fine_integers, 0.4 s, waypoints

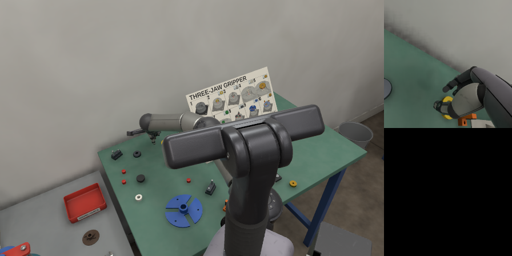R 630 -441 894, 0 0 -100, 51 -86 0, 11, tips 12 22 104, 13 56 106, 5 37 62, -9 34 55. Base. Camera -16 245 1721, 42 -65 -64, -86 -50 -5
63042,-44093,89356,30302,8268,-50,1148,1227,2212,10436,1256,5566,10567,495,3674,6223,-858,3359,5549,0,0,0

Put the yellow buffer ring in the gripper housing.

62658,-45050,89970,30005,9315,-64,1120,1233,2242,10508,1230,5611,10570,488,3664,6220,-860,3358,5557,-7,26,2
